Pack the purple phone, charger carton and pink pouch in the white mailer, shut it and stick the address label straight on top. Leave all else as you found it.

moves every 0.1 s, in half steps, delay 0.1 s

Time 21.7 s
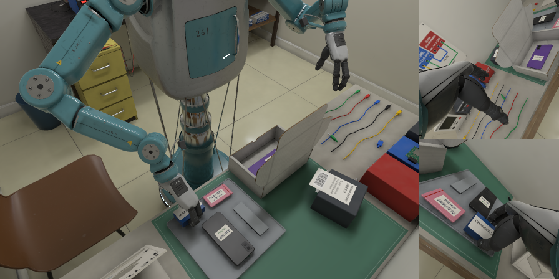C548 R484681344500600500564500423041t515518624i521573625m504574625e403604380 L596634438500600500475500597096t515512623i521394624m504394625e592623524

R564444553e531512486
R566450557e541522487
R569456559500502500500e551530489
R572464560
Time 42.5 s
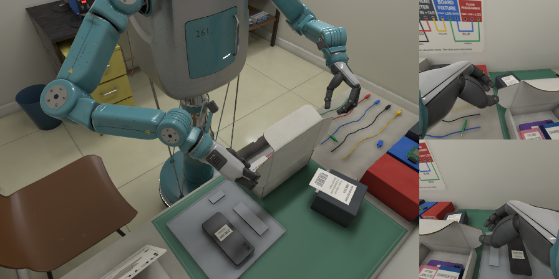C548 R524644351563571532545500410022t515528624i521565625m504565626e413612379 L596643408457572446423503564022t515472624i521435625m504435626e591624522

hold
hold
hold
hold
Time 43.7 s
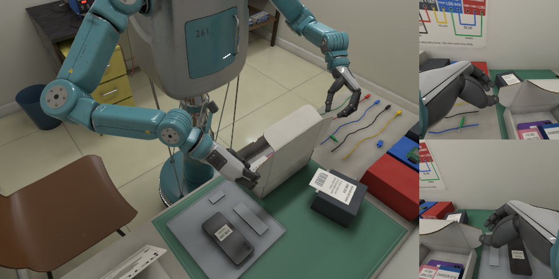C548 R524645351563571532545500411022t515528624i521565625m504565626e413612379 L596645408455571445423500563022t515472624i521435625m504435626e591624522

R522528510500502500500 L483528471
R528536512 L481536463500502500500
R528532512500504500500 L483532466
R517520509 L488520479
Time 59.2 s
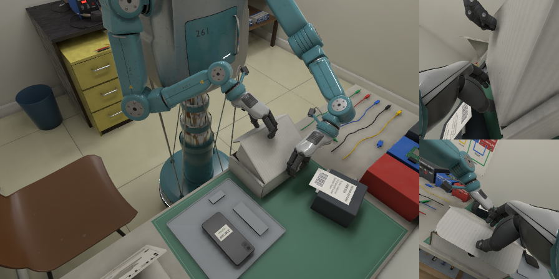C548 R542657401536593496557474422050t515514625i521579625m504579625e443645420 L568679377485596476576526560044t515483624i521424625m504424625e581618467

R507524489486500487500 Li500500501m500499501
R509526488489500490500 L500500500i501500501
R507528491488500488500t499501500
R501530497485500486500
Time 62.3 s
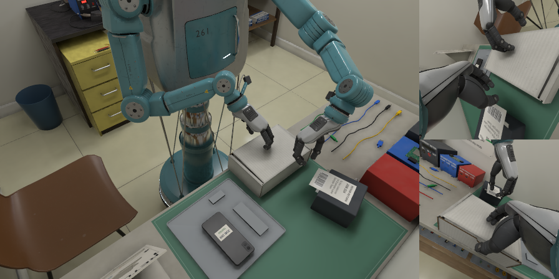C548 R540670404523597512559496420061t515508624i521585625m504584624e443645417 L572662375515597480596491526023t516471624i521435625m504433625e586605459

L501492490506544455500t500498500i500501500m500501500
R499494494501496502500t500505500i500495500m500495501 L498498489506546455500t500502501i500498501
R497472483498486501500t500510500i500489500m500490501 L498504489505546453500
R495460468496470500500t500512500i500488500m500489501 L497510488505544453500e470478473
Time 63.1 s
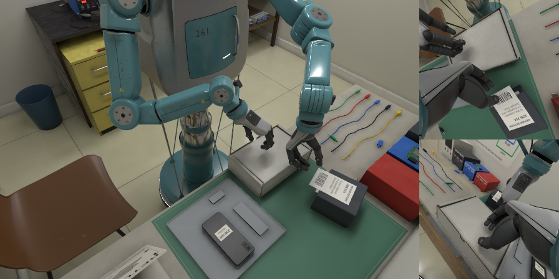C548 R538665394513598515586496450027t515524625i521567626m504565626e440638401 L573663370556572460564431466023t515472624i521434626m504434625e574596445

R490490450488434500500t500504500i500497500 L499506498501514486500
R490490450489434502500t500502499m500498499
R491488452489434502500t500507498i499495499m500497499
R491488452488434500500t500501500i500499500m500499500 L500500500
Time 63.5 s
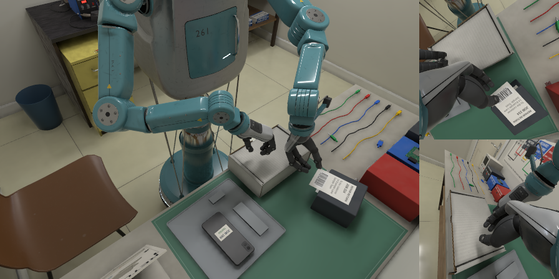C548 R535662384505599511600495497019t515530624i521563625m504563625e437627385 L573664369559567454553426459023t515472624i521434626m504434625e572596444

R491488452488434500500t500504499i500497499m500499500
R489490453488434503500t500498501i500502500m500501500
R491490457488436503500m500501500
R493492465491450501500t500498501
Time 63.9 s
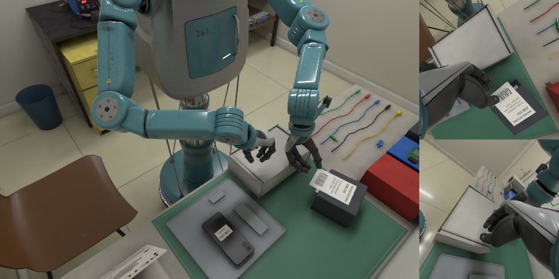C548 R532660373501600503589498545015t515532624i521561625m504562625e442617376 L573664369559567454553426459023t515472624i521434626m504434625e572596444

R497496483496474500500
hold
hold
R500500500
hold
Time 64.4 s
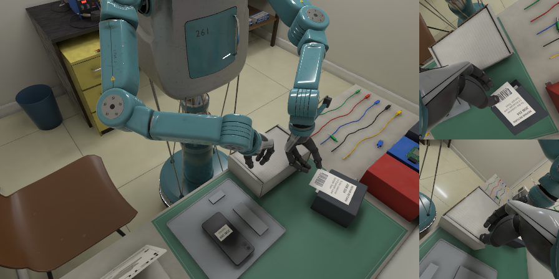C548 R532659370500600500580500559018t515530625i521563625m504563625e447614374 L573664369559567454553426459023t515472624i521434626m504434625e572596444

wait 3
L505516497
L512530493
L514532492
L516526491
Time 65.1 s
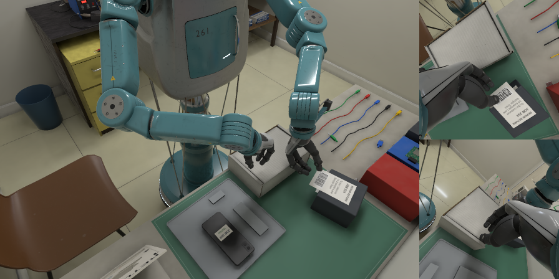C548 R532659370500600500581500559018t515530625i521563625m504563625e447614374 L575667369559567455553426459023t515472624i521434626m504434625e570597444

L516518488
L515514489
L508508493
hold
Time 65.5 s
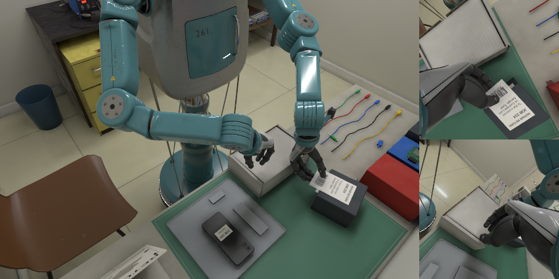C548 R532659370500600500581500559018t515530625i521563625m504563625e447614374 L578672366559567455553426459023t515472624i521434626m504434625e563599442

hold
Lt500497500i500504500m500502500
Lt500495500i500506500m500505500
Lt500495500i500506500
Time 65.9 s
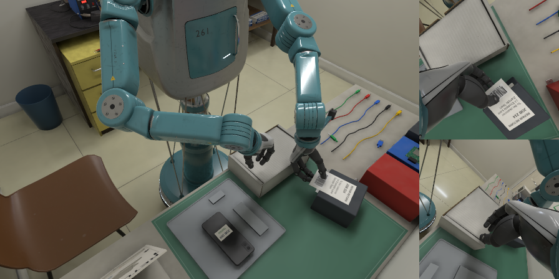C548 R532659370500600500581500559018t515530625i521563625m504563625e447614374 L578672366559567455553426459021t515471624i521436626m504435625e562599441

Lt500495500i500506500m500505500
Lt500496500i500506500m500505500
Lt500496500i500507500m500505500
Lt500495500i500507499m500505500
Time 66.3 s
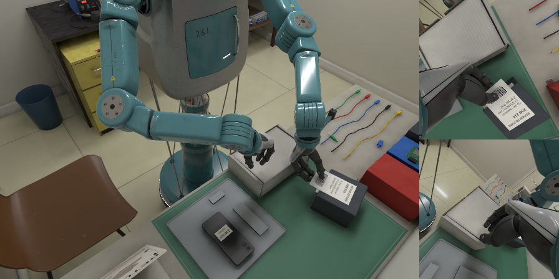C548 R532659370500600500581500559018t515530625i521563625m504563625e447614374 L578672366559567454553426459008t515465624i521443626m504442625e562599441

Lt500495500m500505500
Lt499500500m500505500
Lt500497499m500500499
Lt500493497i500504498m500500499
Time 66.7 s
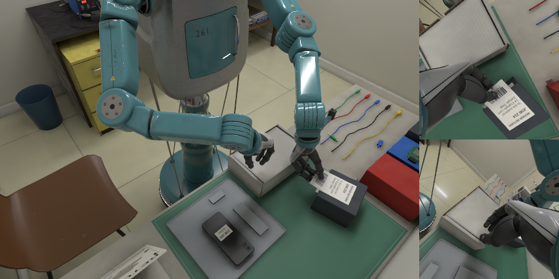C548 R532659370500600500581500559018t515530625i521563625m504563625e447614374 L578672366559567454553426460001t515464625i521448626m504447625e563599441

Lt501489497i500506498m500500499
Lt501488496i499507497m500502499
L500498500t501489497
L503480498
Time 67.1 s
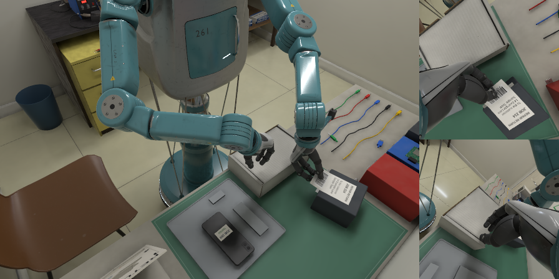C548 R532659370500600500581500559018t515530625i521563625m504563625e447614374 L578672366559567454553426460000t515462624i521449625m504447624e563599441

L505458497
L507444496
L508436493i500507498
L504428500502502499500m500502499
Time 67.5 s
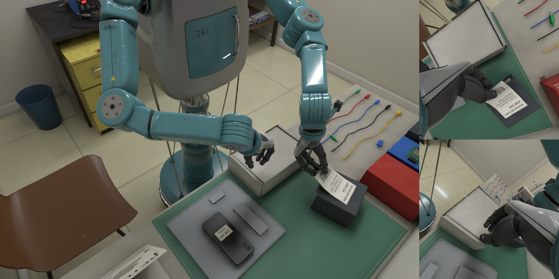C548 R532659370500600500581500559018t515530625i521563625m504563625e447614374 L579662365559567454553426460000t515460624i520449625m504447624e567595442

L492426510499506498500e549464513
L465450535498510497500e563478528
L439482559498514497500e559500537
L426498571499516498500e549508536
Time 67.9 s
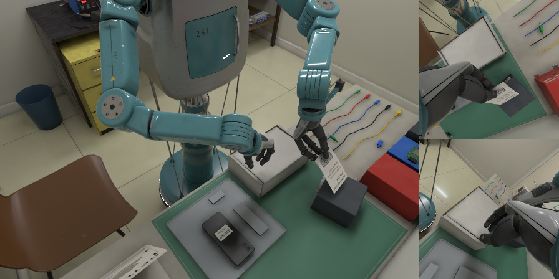C548 R532659370500600500581500559018t515530625i521563625m504563625e447614374 L574650370557565450549424457000t515460624i521450625m504447624e577589445

L422502573497516499500
L421504574498516497500
L421504574498516497500
L425504569499514498500
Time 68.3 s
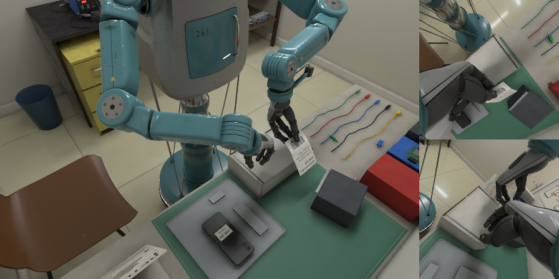C548 R532659370500600500581500559018t515530625i521563625m504563625e447614373 L558650385552563442542422453000t515460624i521450625m504447624e586591451

L432504563499514498500
L458504539
L485502514
hold
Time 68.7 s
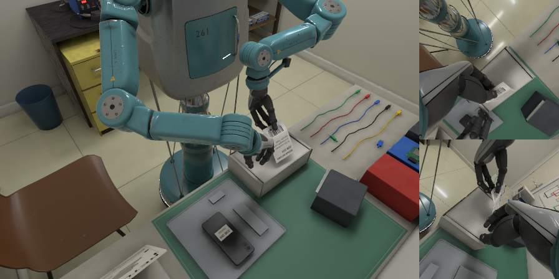C548 R532659370500600500581500559018t515530625i521563625m504563625e447614373 L546650396548561437537421451000t515460624i521450625m504447624e586593453

hold
hold
hold
hold
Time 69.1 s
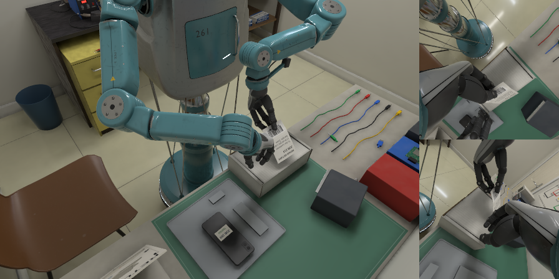C548 R532659370500600500581500559018t515530625i521563625m504563625e447614373 L546650396548562438537421451000t515460624i521450625m504447624e586593453

hold
hold
R516502507500486500500 L503518494495494507500
R532504511500474500500 L504538491489486513500
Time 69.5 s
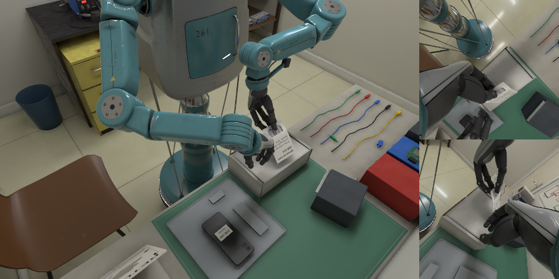C548 R532659370500600500580500560018t515530625i521563625m504563625e447614373 L546650396548562438538421451000t515460624i521450625m504447624e586593453

R541506515500468500500 L498544504492490510500
R541506515500468500500 L488540519496496505500
R540506516500468500500 L481540523
R540508516498468501500 L483540522
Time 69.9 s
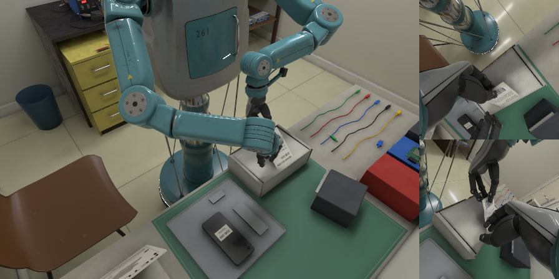C548 R541661373500600500564499577018t515530625i521563625m504563625e459613375 L545660397548562438546422458000t515460624i521450625m504447624e586599456

R539510519497470499500 L488538516
R539514523496472498500 L493532511
R534518526495474496500 L495520507
R532520527494476497500
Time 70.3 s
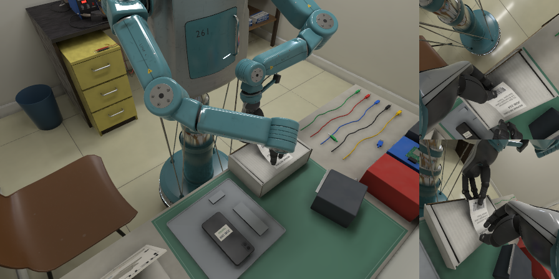C548 R549663377501600499545500589018t515530625i521563625m504563625e474610378 L543667401548562438546422458000t515460624i521450625m504447624e585604457

R528522528494480497500
R524522525494482497500 L500500500
R515522517
R506518506
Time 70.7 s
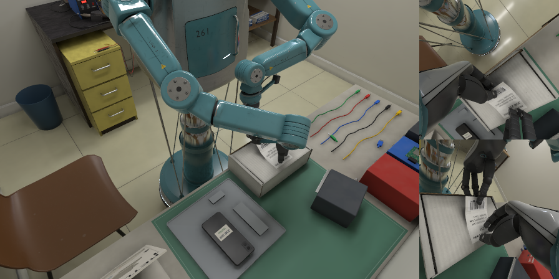C548 R555668383504600495531504595018t515530625i521563625m504563625e483609384 L542667401548562438546422458000t515460624i521450625m504447624e585605457

R500518500499500498500
R499516498
R500510500
hold
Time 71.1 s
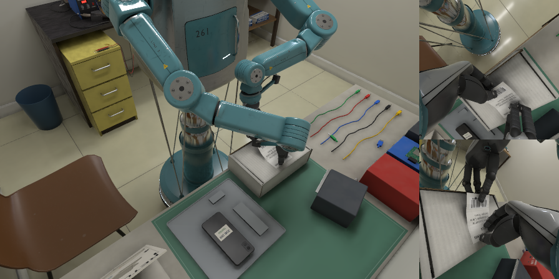C548 R555671383505600495531504595017t515530625i521562625m504563625e484609385 L542667401548562438546422458000t515461624i521450625m504447624e585604457

Ri500501501
hold
hold
Ri500502501
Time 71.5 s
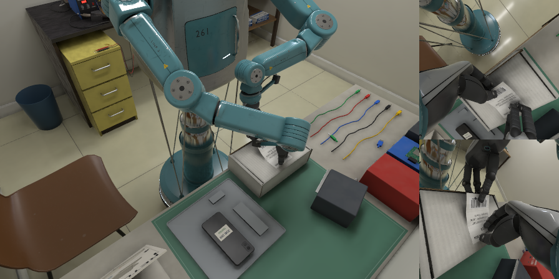C548 R555671383505600495531503595017t515530625i521562625m504563625e484609385 L542667401548562438546422458000t515461624i521450625m504447624e585605457

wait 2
Ri500503501
hold
L502500499
hold
R499508498i500504501
hold
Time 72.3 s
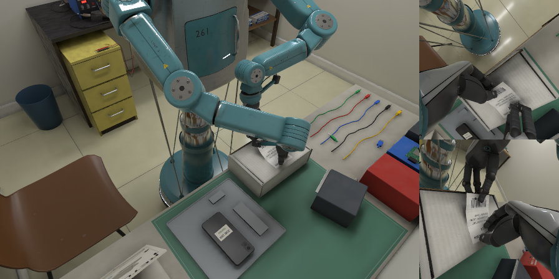C548 R555671383505600495531503595017t515530625i521562625m504563625e484609385 L542667401548562438546422458000t515461624i521450625m504447624e585604457

hold
R499510498 Lt501495498i500503499
Ri501504501 Lt501500500i500501500m500501500
Lt500501500i500499500m500499500
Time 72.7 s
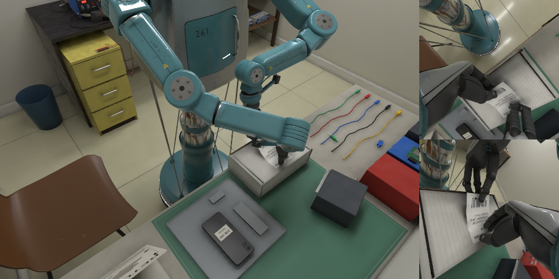C548 R555671383505600495531503595017t515530625i521562625m504563625e485609385 L542667401548562438546422458000t515461624i521450625m504447624e585604457

R501510497501500502500 Lt500501500i500498500m500498500
R502512496503500510500 L500500500t500502500i500496500m500497500
R505512497506500515500 Lt500503500i500496500m500497500
R503512498506500515500i500504501e580444550 Lt500505500i500489500m500493501
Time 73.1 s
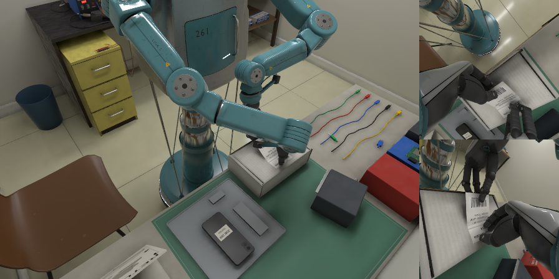C548 R555671383502600497530503595017t515531624i522563625m504563625e488607387 L542667401548562438546422458001t515463624i521448625m504445624e585604457

R499510503505502509500i499503501e559458542 Li500489500m500493501
Rt498500500e524486521 Li500489500m500493501
hold
R498510501m500501501 Lm501498500
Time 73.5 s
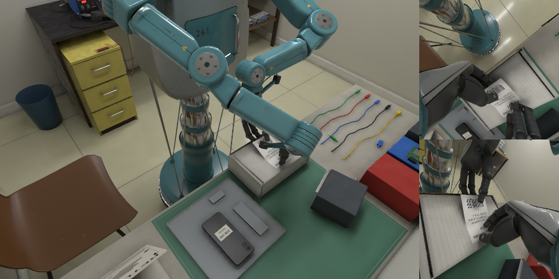C548 R556671383496600500531501595018t516531624i521565626m504562625e499599394 L543667400548562437546422458015t515467624i521438625m504436626e585604457

R496510498503500494500t498500500i500501501e462530471 Li500501500
R492510498505500485500e430548448 Li500504500m501500499
R487510501506500487500i500499500 Li500504500m500502499
R489510502503500494500 Lm499504500
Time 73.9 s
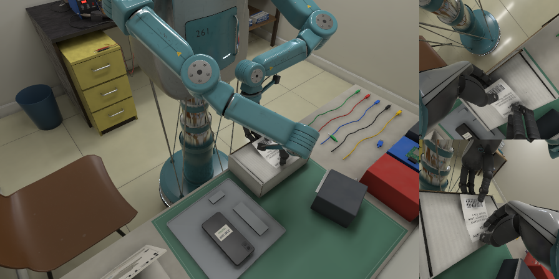C548 R556671383501600501531498595018t515532624i521565627m504563626e492603388 L542667401548562438546422458018t515468624i521436625m505435626e585605457

Ri500498499
Rt502498501 Li500501500m500502500
Ri500499499 L500500500
Rt502498501
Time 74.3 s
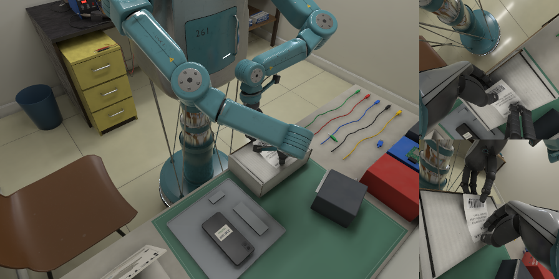C548 R555671383504600502530497595016t513532624i521563626m504563626e489605386 L542667401548562438546422458015t515468624i521438625m504438625e585604457

Rt503497501
hold
Rt504497501
R496512500t504497501 L494498506
L484492521
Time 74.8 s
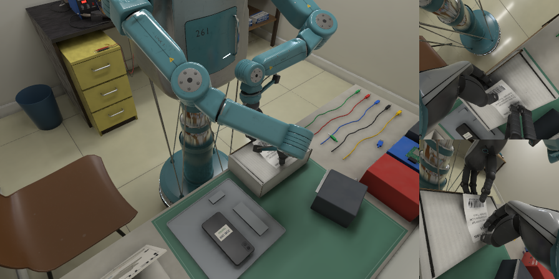C548 R555671383504600502530497595016t513532624i521563625m504563626e489605386 L542667401548562438546422458014t515468624i521439625m504438625e585604457

Rt504496501 L484488532
L494486541
R494504501 L514484552
R494492501t505496501 L543480565
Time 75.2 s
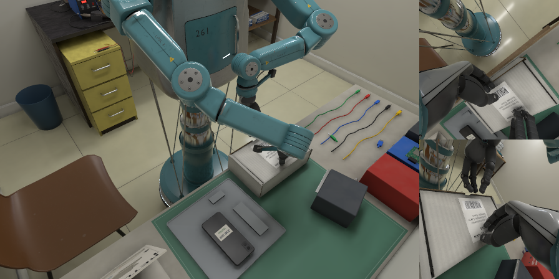C548 R556671383505600502530497595017t514532624i521563625m504563626e489605386 L540665407548562437546422458014t515468624i521439625m504438625e586605459

R491484508 L567474567t500506500i500494500m500494500
R483484522502500499500t499500500 L581470559t500511500i500488500m500489500
R474494531t497502499 L587470546t500516500i500484500m500485500
R472506535 L592470534t500513500i500487500m500487500
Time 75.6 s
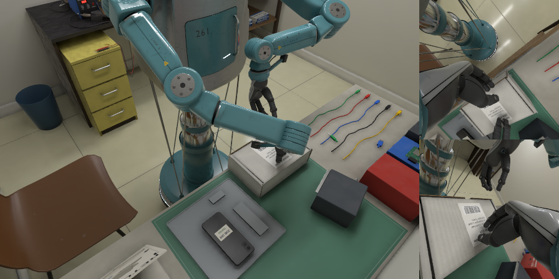C548 R553668385504600502530496595020t518528625i521563625m504563626e483608383 L553659421548562437546422458024t515473625i521434625m504433625e599600472

R479516528 L592470527
R489524513t499501500 L585472522m500497500
R497522502 L560480516
L529492506
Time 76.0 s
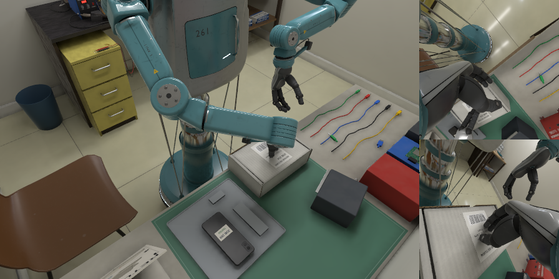C548 R549671390504600503531496595018t515530624i521563625m504563626e476613382 L572653427548562437546422458049t515485625i521421625m504421625e610591490

hold
hold
R503512501499500505500
R506512503495500515500
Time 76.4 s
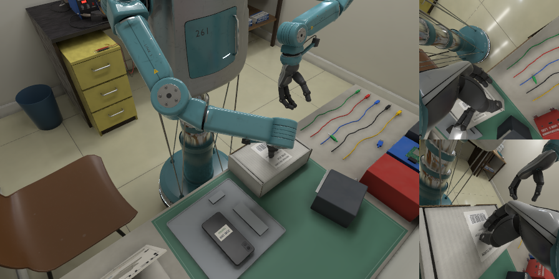C548 R549671390504600503531496595017t516531624i521563625m504563626e476612382 L576652428548562437546422458050t515485625i521421625m504421625e611589493

R506512503496500516500t498499501
R504510502
hold
Rt497500500
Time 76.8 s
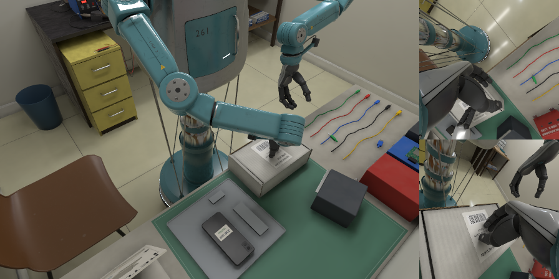C548 R550671391496600500531502595017t517530625i521563625m504562625e481610384 L576652428548562438546422458050t515485625i521421625m504421625e611589493

R500510500496500493500
R496510500490500483500t496500500e454516481
R493510500488498479500e450516478
R495510499
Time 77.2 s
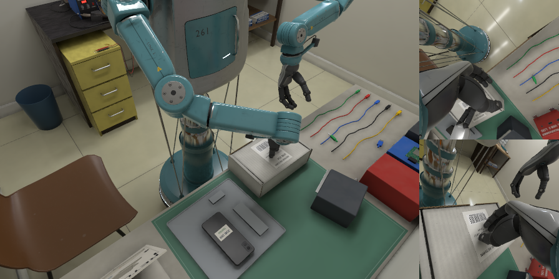C548 R550671391502600496531504595017t516530625i521563625m504562625e477612382 L576652428548562438546422458050t515485625i521421625m504421625e611589493

R496504498t499500500
R498492497500500500500t502500500
R491484505
R482482520
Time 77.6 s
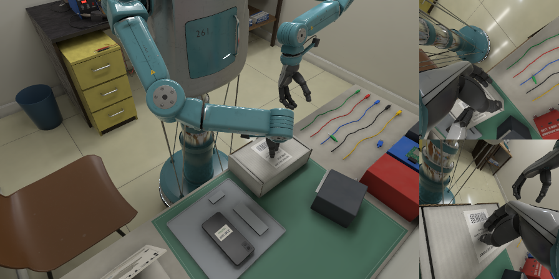C548 R549671391507600493531505595018t513530625i521563625m504563626e473612380 L576652428548562438546422458050t515485625i521421625m504421625e611589493

R475492533
R474506534
R478518527
R491524512
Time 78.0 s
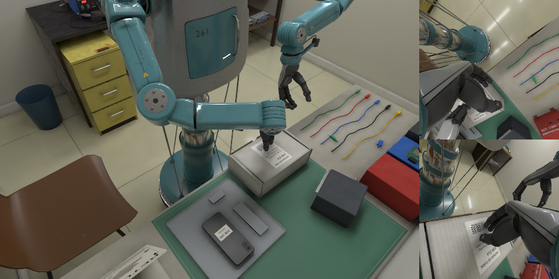C548 R545669396507599493531505595018t515530625i521563625m504563626e467614378 L576652428548562438546422458050t515485625i521421625m504421625e611589493

R499522503
hold
hold
Rt500501499
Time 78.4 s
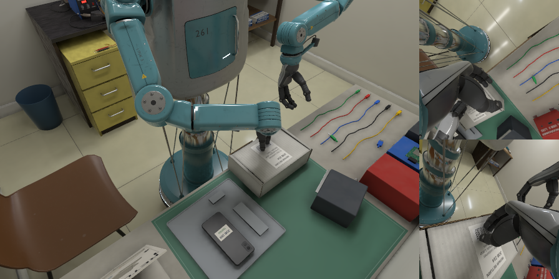C548 R543672398507600493531504595017t515530625i521562625m504563626e466616379 L576652428548562438546422458050t515485625i521421625m504421625e611589493

R502512496504500507500i500502501
R507512496511500519500
R508512498510500522500
Ri500502501
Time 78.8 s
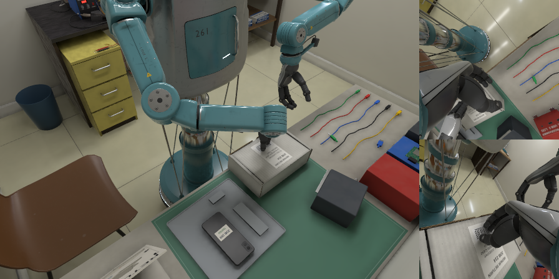C548 R544672398499600499530502595018t515530624i521563625m504562625e470615380 L575652428548562438546422458050t515485625i521421625m504421625e611589493

Rt500502500
R499512498501502502500
R496512498502502496500t499503500
R494510497505500485500
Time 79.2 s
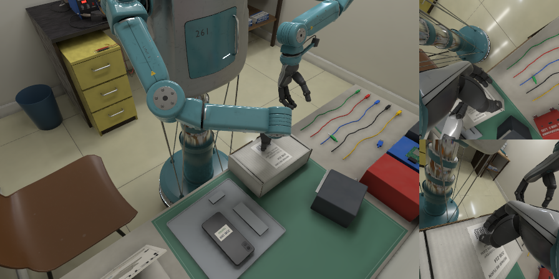C548 R544672398496600500531501595018t516530624i521563626m504562625e473614381 L575652428548562438546422458050t515485625i521421625m504421625e611589493

R492510498507500484500t499503500
R495512499i500499500
hold
Ri500499499
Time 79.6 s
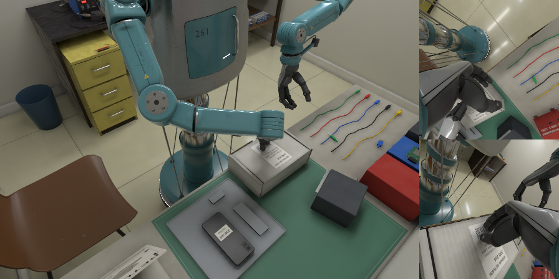C548 R543672398504600503531496595016t515532624i521563626m504563626e468616380 L575652428548562438546422458050t515485625i521421625m504421625e611589493

R499506503
R499492503t499500500
R494474497t501500500
R488456488t501499500
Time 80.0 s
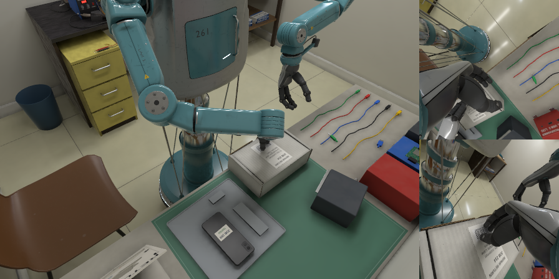C548 R543670398504600503531496595016t514532624i521563625m504563626e468616380 L576652428548562438546422458050t515485625i521421625m504421625e611589493

R473452474500508500500t501494500i500505500m500505499
R459456457500518500500t500488500i500511500m500510500e441480467
R446460443498526501500t500484500i500515500m500515500
R442464441498530501500i500512500
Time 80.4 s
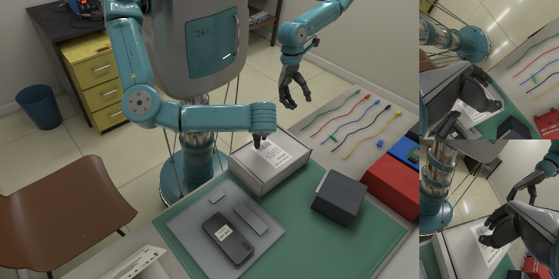C548 R536660391504600502539497592031t515524624i521570625m504570625e460613375 L576652428548562438546422458050t515485625i521421625m504421625e611589493

R441468442499530503500
R441468439499530503500t500497500
R443470443499530503500
R449472449498526501500
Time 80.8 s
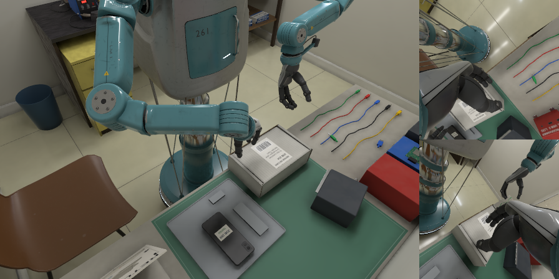C548 R523653378503600500559498580049t515515624i521579625m504579625e443609370 L576652428548562438546422458050t515485625i521421625m504421625e611589493

R464480463498518501500
R484492484 L500500500
hold
R500500500
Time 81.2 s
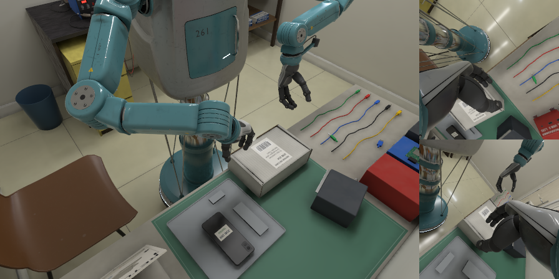C548 R517650372503600499568499574050t515514624i521579625m504579625e433606369 L576652428548562438546422458050t515485625i521421625m504421625e611589493

hold
hold
R502500499500502500500
hold
R501500502500500500500
